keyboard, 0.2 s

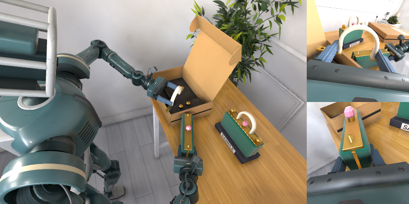R 133 724 383, 12 30 95, 99 0 -13, 52. L 86 593 586, 86 13 -50, -50 2 -86, 91. Base. Camera 777, -2 73 68, 100 2 0

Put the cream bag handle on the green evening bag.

R> x10 L> d12 f2 s40 k1 q7 l2 x10
